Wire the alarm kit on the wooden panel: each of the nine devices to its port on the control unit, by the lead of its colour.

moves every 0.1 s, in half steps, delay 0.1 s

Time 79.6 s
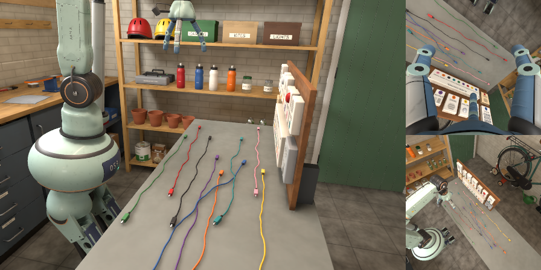C521 R477511502501600500514500599142t500418647i571541647m429541647e391457498

hold
B500498494
B499492482
B499487472
B499488473
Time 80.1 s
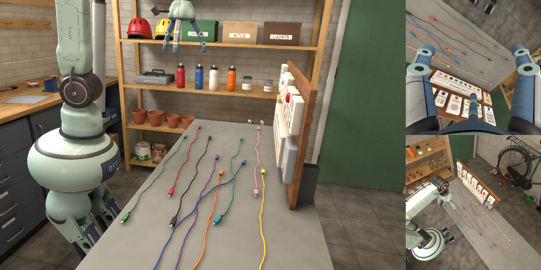C521 R477511495501600500519500598142t500418647i571541647m429541647e390457495

B500494486
hold
hold
hold
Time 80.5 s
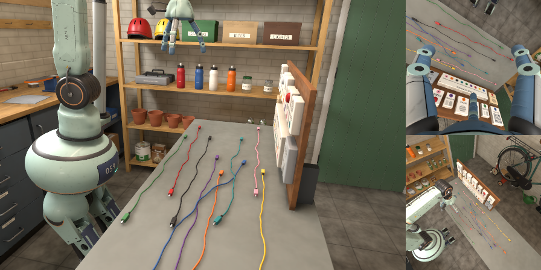C521 R476511492501600500521500598142t500418647i571541647m429541647e390457494

hold
hold
hold
hold
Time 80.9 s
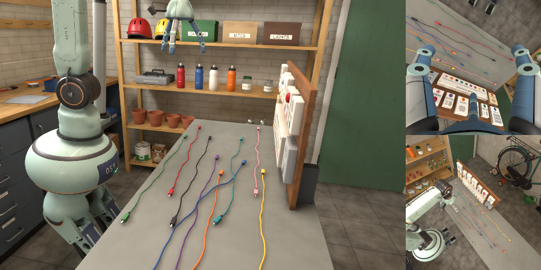C521 R476511491501600500521500598142t500418647i571541647m429541647e390457494

hold
hold
R508510504503502500500t500512500i490494500m510494500
R517522510504506502500
R528532515507508503500t500511500i491495500m509495500
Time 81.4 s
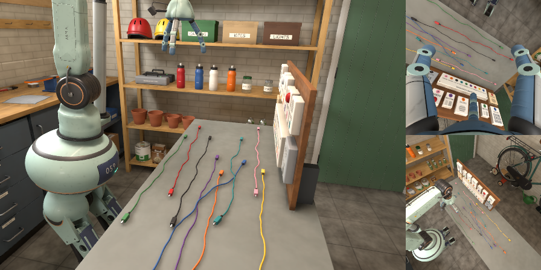C521 R477513492501600501522498597135t500424647i566538647m434538647e392457494

R535540519510510503500t500507499i491495499m509495499
R542550522514514502500t500506500i491495500m509495500
R550558526517518503500t500505500i491495500m509495500
R558570530521524505500t500506500i490494500m510494500
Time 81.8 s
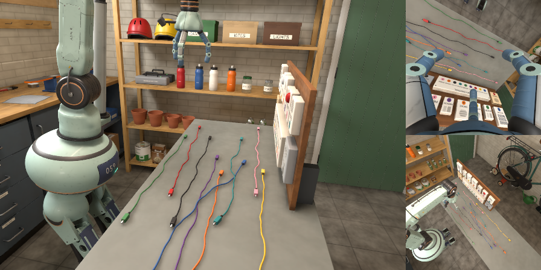C521 R486522497498600510531491595111t500435647i554531647m446531647e402458493

R566580534525528507500t500507500i490494500m510494500
R573586537530532508500t500508500i490494500m510494500
R577590539532536507500t500508500i490494500m510494500
R577592539533538509500t500508500i490494500m510494500
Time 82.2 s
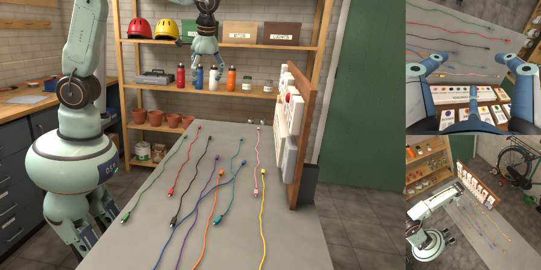C521 R500540505496595530552477582088t500443647i543525647m457525647e420464492

R577592539533538509500t500508500i490494500m510494500
R578594541535538507500t500508500i489494500m511494500
R575592540535538507500t500511500i489494500m511494500
R575592540533538509500t500512500i489494500m511494500
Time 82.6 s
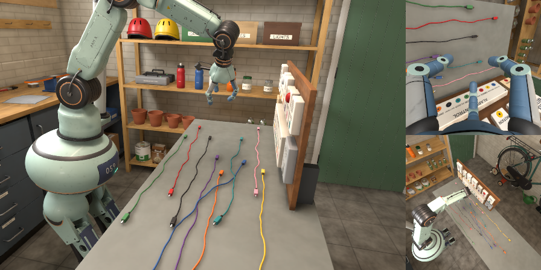C521 R517560515501585553574464557063t500453647i531518647m469518647e440475489

R574592538532536507500t500512500i489494500m511494500
R564594535529534506500t500512500i495497500m505497500
R554592528525530504500t500513500i495497500m505497500
R538586519521526502500t500513500i497498500m503498500
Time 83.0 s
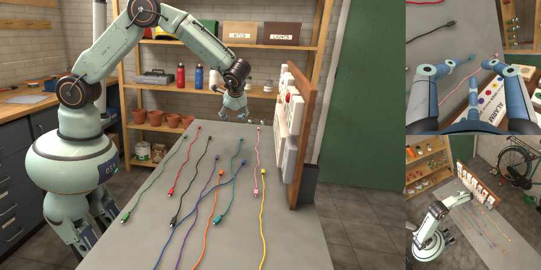C521 R533580524511572569588460527038t500468647i521512647m479512647e455489487

R524582513518522502500t500504498i492495497m508495497
R512572506514516502500t500516492i476486486m524486486
R504560502510512503500t500507497i491495496m509495496
R500546500506508501500t500517494i483490490m517490490
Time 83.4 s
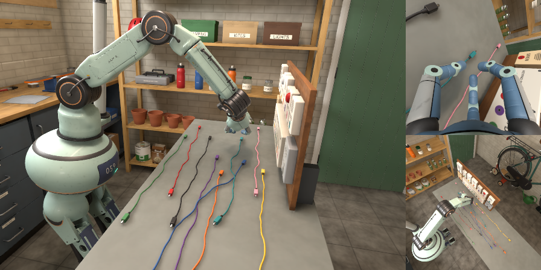C521 R538596526519563575591461510007t500482643i507504641m493504641e463499485

R500532500t500495504i512508506m488508506
R500516500t500493505
Rt500491505
R498500501
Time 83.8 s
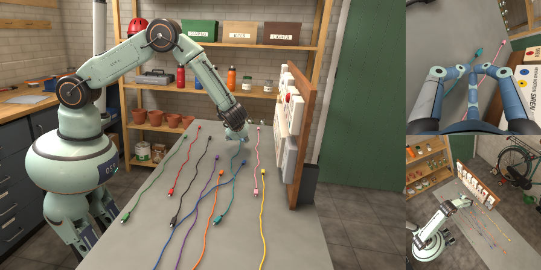C521 R538602526521562576592461507018t500481646i514508645m486508645e465502485

hold
R500500500
hold
hold
R503500508
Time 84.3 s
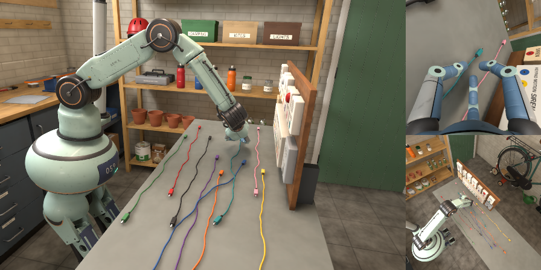C521 R538602526521562576592460507025t500480647i518510646m482510646e465502485

R504502517
R509502526
R512502531
R514504537502498499500
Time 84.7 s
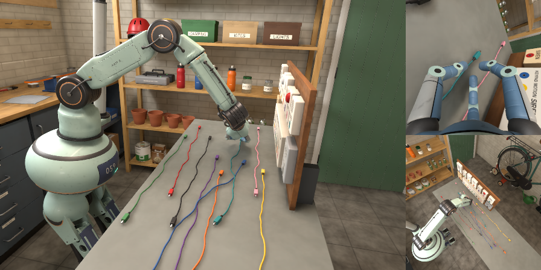C521 R540603531521562576592461507025t500480647i518510646m482510646e465503488

R513506542
R513510542501498502500
R513512540
R511516529
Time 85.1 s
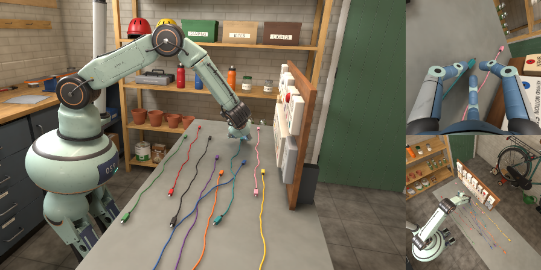C521 R542605541519561576592461508025t500480647i518510646m482510646e468506492

R507520520
R503518510
R502514503
hold
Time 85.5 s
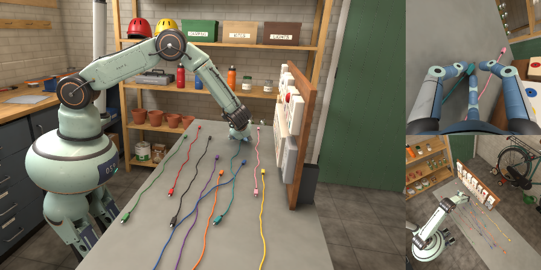C521 R543608544519561577592461508025t500480647i518510646m482510646e470509494

hold
R500500500
hold
hold
R500502500
R500504500
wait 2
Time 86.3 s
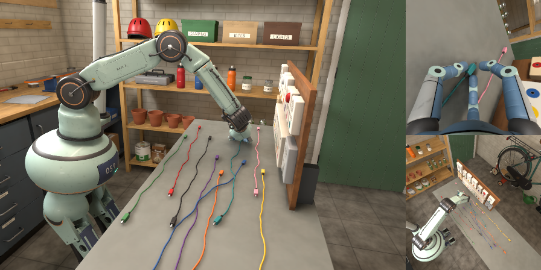C521 R543609544519561577592461508025t500480646i518510646m482510646e470510494

Rt500499500
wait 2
Rt500504500i497498500m503498500
R501504502
Ri496498500
R501504502t500504500i496498500m503498500
R501504502t500504501m503498501
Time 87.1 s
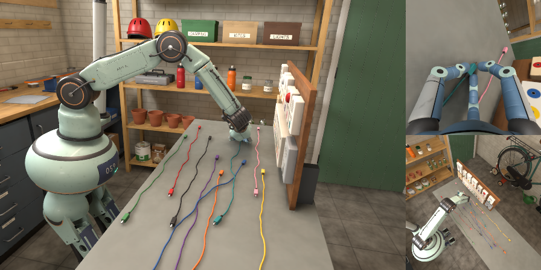C521 R544609544519561577592461508017t500485646i515509646m486509646e470510494

R501506502i496498501m503498501
Rt500498500i496498500m498500500
Rt500497500i496497500
R501504502i495497499
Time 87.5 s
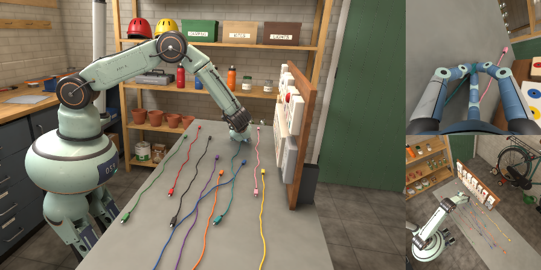C521 R544610544520561577592461508011t500488646i511506647m487510647e470511494

Ri495497500
hold
Ri496498500
Rt500501500i497498498m502497499
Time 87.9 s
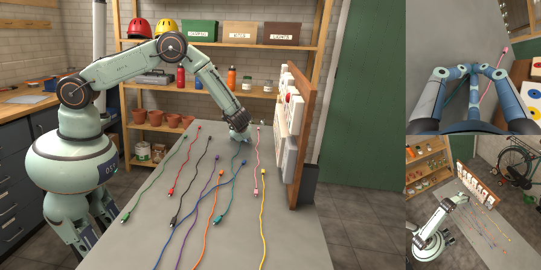C521 R544610544520561577592461508008t500487646i506503647m487510646e470511494

Rt500504498i493496495m506494497
Rt500507497i491495493m509492495
Rm508493495
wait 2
R500488500499500498500
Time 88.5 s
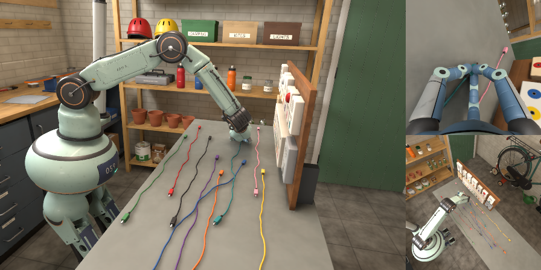C521 R544610544520561577592461508005t500488645i505503645m488509645e470511494

R500470500
R498452497494510502500t500505497i497498498m506495496
R497444492486522508500t500504498i500499500m505496498
R496446483483528510500
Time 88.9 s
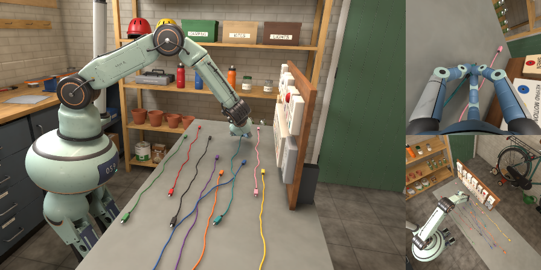C521 R543601543525565572593463502004t500488645i503502644m488508645e465501495

R494454475484532509500t500505498m505495497
R494464470486534508500
R494468467487536509500
R491474467489536508500t500506497i498499499
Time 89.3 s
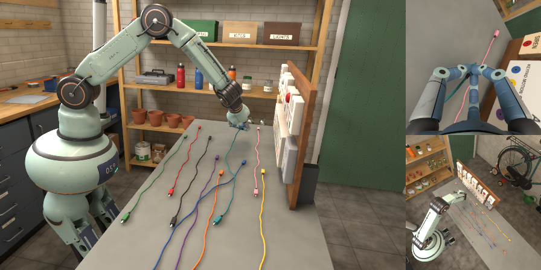C521 R543592536536574556593468482005t500488646i504502644m488508645e455488496

R493476466489534505500i499499500
R493480466489536505500t500505497i500499500m504495497
R492482464491538504500
R492484464493536500500t500506497i499499499m506494496
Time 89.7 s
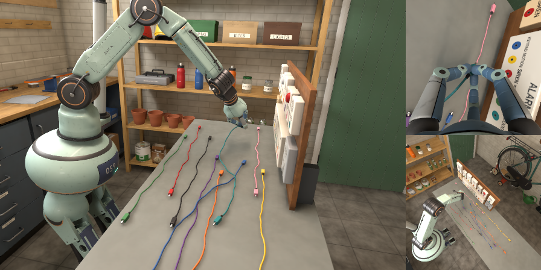C521 R541588528547579539586469459005t500488645i504502645m488508645e448481497

R492484464493536500500i500499500m505494497
R493484463493538497500t500505498
R495486465497536495500
R493490463497536495500
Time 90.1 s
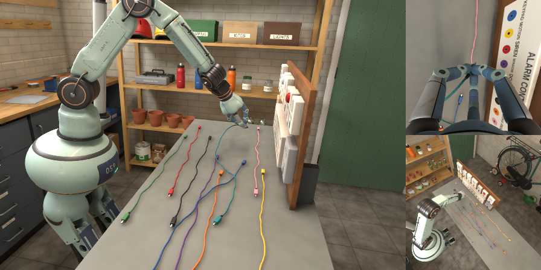C521 R540584519557579522571466438005t500487646i504502645m488508645e442476498

R495490462497536495500
R495494469498528494500
R498496480498518494500
R500498483499514496500
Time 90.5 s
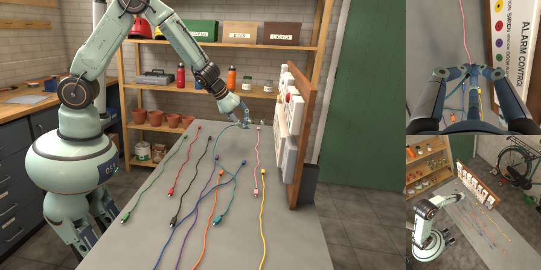C521 R540582512563577508555463425005t500487646i504502645m488508645e439474498

R500498483501514494500
R501498480500518493500
R504498470502524489500
R508500460502530486500
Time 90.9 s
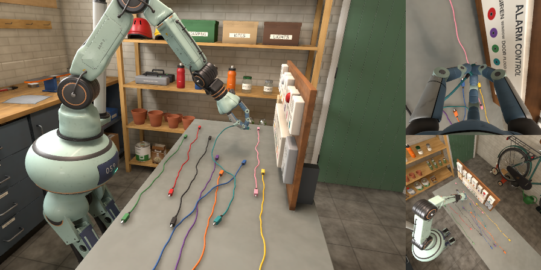C521 R540582507568573499541461418005t500487646i504502645m488508645e438473498

R519506457503534483500
R529514462503534483500t499507497m505494496
R538524473503528483500t499507496i499499499m506493495
R542530483504522485500t499508496i498499499m507492495
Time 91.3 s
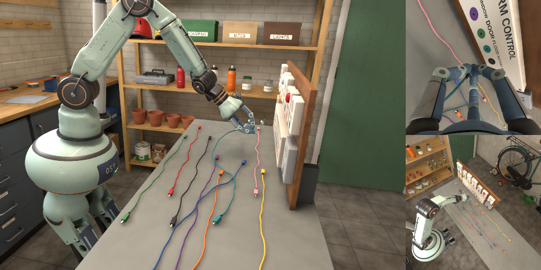C521 R546584499575565484516460410004t500488646i504502645m488508645e444478499

R536526489503512490500i498498499m508492495
R527518493499506496500i499499500m506493496
R513510498t499506497m505493496
R503502500i501500500m505494497
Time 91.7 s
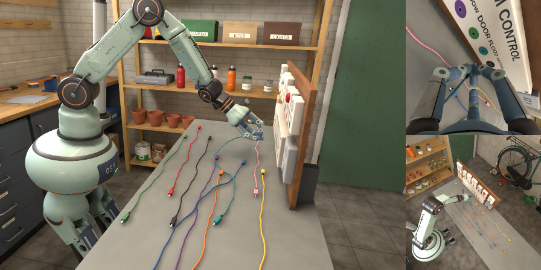C521 R552588497576562480508460409004t500488645i504502645m488508645e450483500

hold
hold
hold
R510502500500498497500
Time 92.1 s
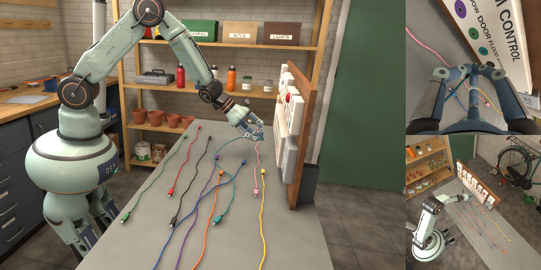C521 R552588497576562480508460409005t500488645i504502645m488508645e450483500

R520502498500498493500
R528502498499498491500
R529502496499496491500
R525502497497496492500
